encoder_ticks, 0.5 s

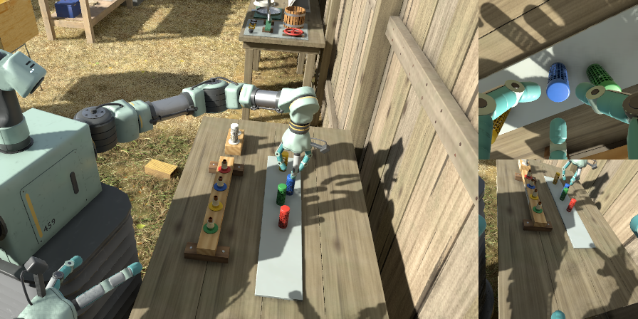R joints 40 53 0 131 -88 90 -124, 362 -162 280, 15 92 -35, 97 -20 -12, 142, tips 0 -82 147, 71 41 147, -71 41 147. L joints 88 63 -76 71 -139 125 -106, 511 525 105, 0 0 -100, 36 -93 0, 40, tips 0 28 146, 24 -14 146, -24 -14 147. Torso joints 353. Base. Camera 711 -477 877, -29 75 -59, 92 38 4
2497,2646,2045,3533,1042,3068,632,142,0,-82,147,71,41,147,-71,41,147,3044,2764,1181,2850,468,3472,844,40,0,28,146,24,-14,146,-24,-14,147,353,0,0,2048

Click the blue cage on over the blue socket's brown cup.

2497,2646,2045,3533,1042,3068,632,142,0,-82,147,71,41,147,-71,41,147,2989,2766,1203,2857,487,3413,880,30,0,22,146,21,-12,146,-19,-12,147,353,0,0,2048
